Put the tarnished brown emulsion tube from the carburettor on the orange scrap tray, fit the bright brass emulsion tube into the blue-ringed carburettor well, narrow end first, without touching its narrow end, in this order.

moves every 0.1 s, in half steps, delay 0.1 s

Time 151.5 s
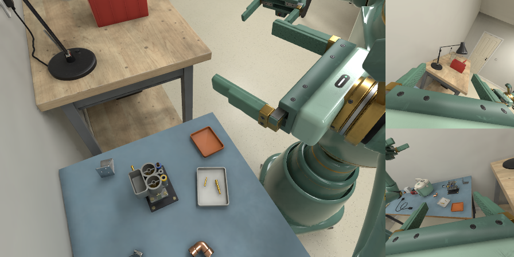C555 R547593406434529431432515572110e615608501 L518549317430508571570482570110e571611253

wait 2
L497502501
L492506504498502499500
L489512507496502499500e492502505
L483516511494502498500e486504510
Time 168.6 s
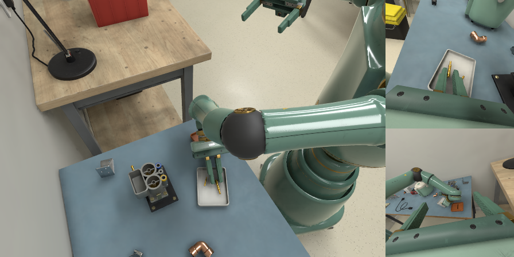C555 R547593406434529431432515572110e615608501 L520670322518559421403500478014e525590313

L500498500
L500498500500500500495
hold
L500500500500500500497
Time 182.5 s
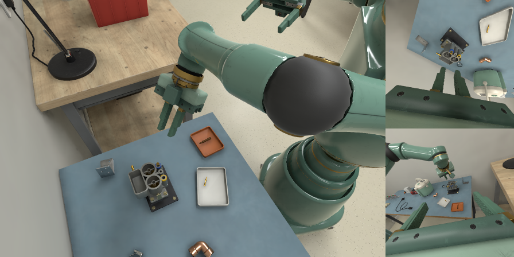C555 R547593406434529431432515572110e615608501 L485622335464581454580501440022e533551300

hold
hold
hold
hold
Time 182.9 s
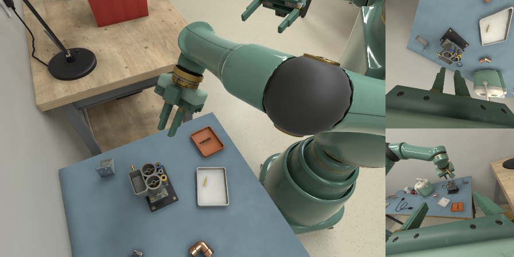C555 R547593406434529431432515572110e615608501 L485622335464581454580501440022e533551300

hold
hold
hold
hold
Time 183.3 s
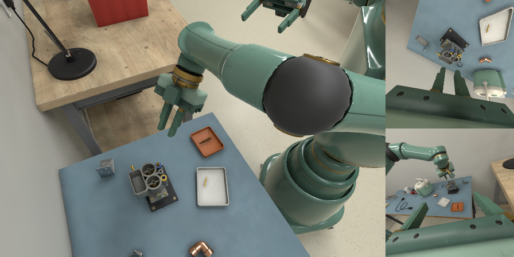C555 R547593406434529431432515572110e615608501 L485622335464581454580501440022e533551300

done
